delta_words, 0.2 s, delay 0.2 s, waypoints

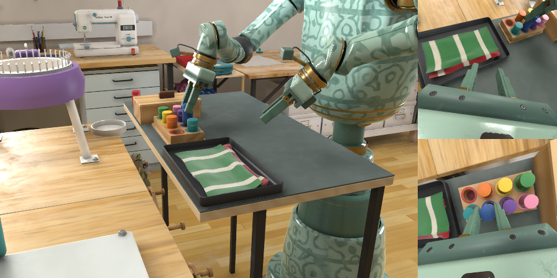R -60 340 1153, -35 93 -13, -36 0 93, 29. L 143 304 969, -69 71 16, 24 1 97, 39. Base. Camera 427, 0 35 94, 100 -1 0

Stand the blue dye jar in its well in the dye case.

R left 1 down 5 away 1 tipaway 0 close 3 L right 0 B500500500
